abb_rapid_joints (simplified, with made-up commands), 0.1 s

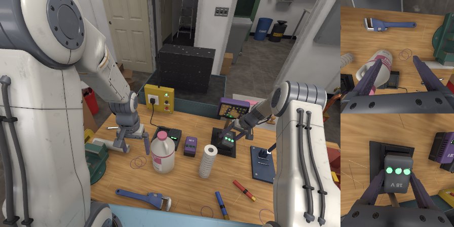R joints 14 67 75 32 42 -33, 811 -228 69, 9 35 -93, 8 93 35, 60. L joints 0 18 135 0 27 0, 581 185 220, 0 0 -100, 0 100 0, 80. Torso joints 747. Camera 242 10 752, 72 9 -68, 12 -99 0
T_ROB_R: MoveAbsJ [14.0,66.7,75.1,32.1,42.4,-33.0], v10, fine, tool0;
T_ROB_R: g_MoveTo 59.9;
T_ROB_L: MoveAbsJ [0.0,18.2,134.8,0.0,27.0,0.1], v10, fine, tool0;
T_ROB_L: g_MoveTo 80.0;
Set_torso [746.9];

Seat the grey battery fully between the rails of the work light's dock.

T_ROB_R: MoveAbsJ [13.8,66.5,75.4,31.6,42.0,-32.5], v20, fine, tool0;
T_ROB_R: g_MoveTo 50.2;
